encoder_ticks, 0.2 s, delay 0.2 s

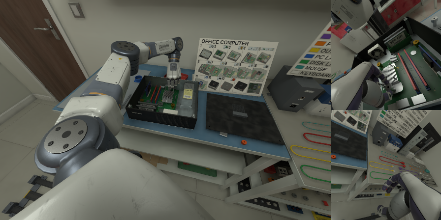R joints 120 78 -103 139 75 -79 63, 421 -270 186, 0 0 -100, 100 0 0, 37, tips 15 20 124, 24 73 125, 6 73 125, -10 40 66, -22 39 60. L joints 93 48 -106 45 124 -110 -139, 538 450 65, 0 0 -100, 74 67 0, 5, tips 15 -32 124, 17 -61 125, 7 -44 71, -10 -40 63, -21 -40 57. Torso joints 598. Base. Head 45 48. Camera 106 55 508, 47 48 -74, 71 -70 0
3416,2938,882,3633,2896,1151,2762,37,15,20,124,24,73,125,6,73,125,-10,40,66,-22,39,60,3101,2599,843,2563,3464,793,463,5,15,-32,124,17,-61,125,7,-44,71,-10,-40,63,-21,-40,57,598,0,0,2048,2563,2594

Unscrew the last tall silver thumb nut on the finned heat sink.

3417,2938,883,3632,2899,1150,2760,37,15,20,124,24,73,125,6,73,125,-10,40,65,-21,39,59,3134,2813,848,2813,3564,1162,1041,0,17,-43,120,18,-47,121,7,-44,66,-10,-40,59,-21,-41,54,597,0,0,2048,2561,2594
